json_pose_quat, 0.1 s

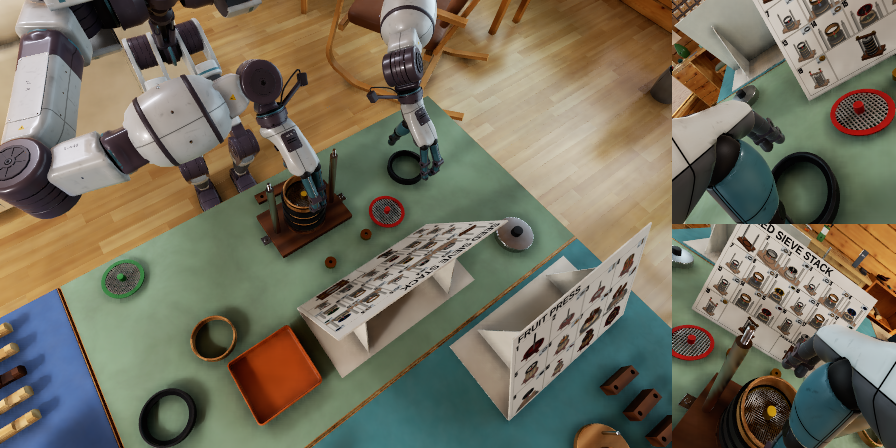R 689 89 169, 0 0 -100, 100 5 0, 116, tips 21 -10 153, 34 127 154, 9 126 154. L 694 431 60, 0 -1 -100, -98 -18 1, 119, tips 21 14 151, 33 -130 153, 9 -130 154. Base. Camera 1147 -133 937, -37 27 -89, 51 86 5
{"right": {"position": [0.689, 0.089, 0.169], "rotation": [0.001, 0.689, 0.725, 0.001], "gripper": 0.116, "thumb": [0.021, -0.010, 0.153], "index": [0.034, 0.127, 0.154], "middle": [0.009, 0.126, 0.154]}, "left": {"position": [0.694, 0.431, 0.060], "rotation": [0.004, 0.769, -0.640, 0.001], "gripper": 0.119, "thumb": [0.021, 0.014, 0.151], "index": [0.033, -0.130, 0.153], "middle": [0.009, -0.130, 0.154]}, "base": [0.000, 0.000, 0.000]}

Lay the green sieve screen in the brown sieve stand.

{"right": {"position": [0.661, 0.082, 0.185], "rotation": [0.001, 0.688, 0.725, 0.000], "gripper": 0.114, "thumb": [0.021, -0.008, 0.153], "index": [0.034, 0.125, 0.154], "middle": [0.009, 0.123, 0.154]}, "left": {"rotation": [0.004, 0.768, -0.640, 0.000], "thumb": [0.022, 0.015, 0.151], "index": [0.033, -0.130, 0.154]}}
